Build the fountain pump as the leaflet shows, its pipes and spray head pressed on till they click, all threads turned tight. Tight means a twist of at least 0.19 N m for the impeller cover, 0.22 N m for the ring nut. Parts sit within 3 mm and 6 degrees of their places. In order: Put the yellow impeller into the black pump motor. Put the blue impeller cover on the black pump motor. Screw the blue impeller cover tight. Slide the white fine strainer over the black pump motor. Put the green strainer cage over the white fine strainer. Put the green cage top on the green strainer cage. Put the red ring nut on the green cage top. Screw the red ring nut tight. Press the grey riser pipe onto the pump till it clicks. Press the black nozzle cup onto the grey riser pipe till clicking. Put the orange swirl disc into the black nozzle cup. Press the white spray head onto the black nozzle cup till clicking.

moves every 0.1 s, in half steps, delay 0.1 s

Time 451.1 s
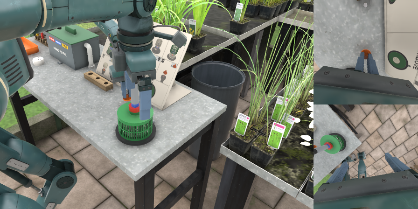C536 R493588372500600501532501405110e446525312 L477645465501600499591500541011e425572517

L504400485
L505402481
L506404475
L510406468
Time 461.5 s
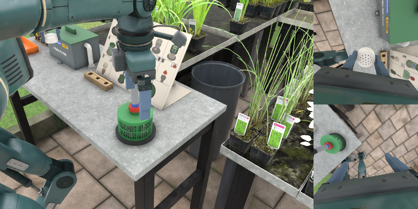C536 R493588372500600501532501405110e446525312 L397612514501600500591499541050e325576525

L571464431
L573466431
L575466429e644482530
L575468429e642476516
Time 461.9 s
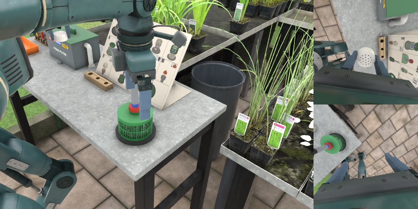C536 R493588372500600501532501405110e446525312 L415603497500600500591500540050e361573539

L573468429
L573472429
L575474429498502498500e613454471
L574474427e598444464
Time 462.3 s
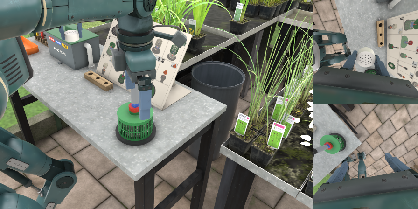C536 R493588372500600501532501405110e446524312 L429597483500600500591500541050e385569538

L575474429500500498500e590442455
L575478429e585446447
L575478429e583460444
L575480429e580470438
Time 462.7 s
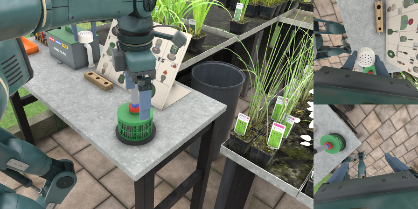C536 R493588372500600501532501405110e446525312 L447591465500600500592500540050e410555525

L576482426e575474433
L576484426
L576486428
L576490428
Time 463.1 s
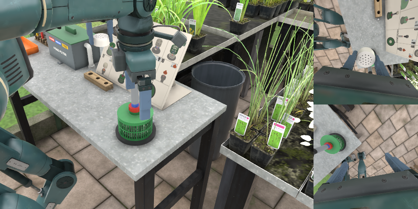C536 R493588372500600501532501405110e446525312 L461588450500600499592501540050e423551513

L578494428
L576500426
L573508431
L557518447
